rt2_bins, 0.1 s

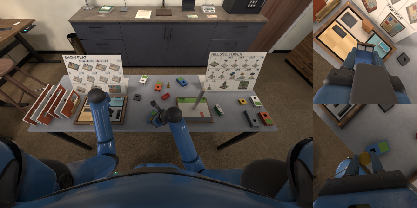R 411 24 110, 31 45 -84, 82 -57 0, 36. L 529 346 132, 45 30 -84, 55 -83 0, 51. Base. Head 0 56. Camera 101 0 740, 56 0 -83, 0 -100 0

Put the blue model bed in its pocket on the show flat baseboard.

0 128 128 128 128 128 128 183 131 138 128 128 128 143 144 128 128 128 128 128
